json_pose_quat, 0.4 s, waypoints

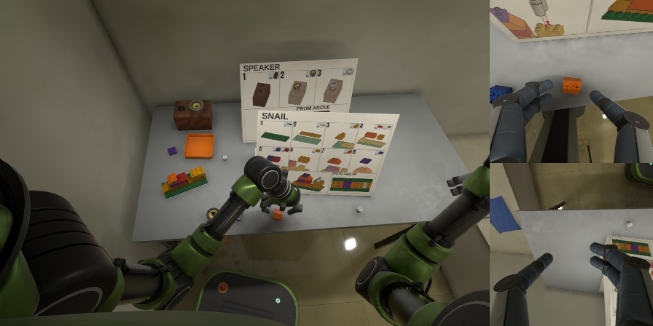R 474 -492 1012, 24 -11 -97, -31 93 -18, 56, tips 0 -37 146, 12 36 147, -12 36 146. L 388 -41 808, 0 0 -100, 0 -100 0, 55, tips 0 37 145, 12 -35 146, -12 -36 146. Base. Head 12 59. Camera 99 13 1560, 50 11 -86, 21 -98 0
{"right": {"position": [0.474, -0.492, 1.012], "rotation": [0.110, -0.167, 0.977, -0.073], "gripper": 0.056, "thumb": [0.000, -0.037, 0.146], "index": [0.012, 0.036, 0.147], "middle": [-0.012, 0.036, 0.146]}, "left": {"position": [0.388, -0.041, 0.808], "rotation": [0.002, -1.000, -0.001, -0.001], "gripper": 0.055, "thumb": [0.000, 0.037, 0.145], "index": [0.012, -0.035, 0.146], "middle": [-0.012, -0.036, 0.146]}, "base": [0.000, 0.000, 0.000], "head": [0.208, 1.030]}

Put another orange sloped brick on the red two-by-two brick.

{"left": {"position": [0.387, -0.041, 0.784], "rotation": [-0.002, -1.000, 0.003, -0.001], "gripper": 0.046, "thumb": [0.000, 0.032, 0.145], "index": [0.012, -0.031, 0.146], "middle": [-0.012, -0.031, 0.146]}, "head": [0.207, 1.030]}
